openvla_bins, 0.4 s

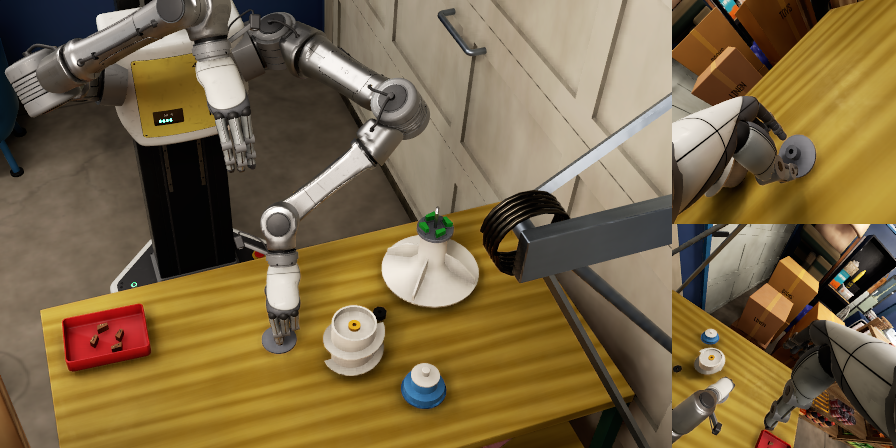R -171 -144 1584, -1 71 71, 33 67 -67, 104, tips 9 -10 133, 25 112 135, 7 113 135, -11 113 131. L -119 218 1915, -1 70 71, -10 -71 70, 27, tips 14 -20 134, 16 -80 136, 7 -47 80, -11 -43 71. Base. Camera 1544, 1 -71 -70

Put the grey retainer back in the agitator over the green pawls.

128 128 128 128 128 128 255 128 128 128 128 128 128 128 128 128 128 128 128 128 137 136 128 128 128 40 129 124 128 128 134 128 128 128 128 128 128 128 128 128 128
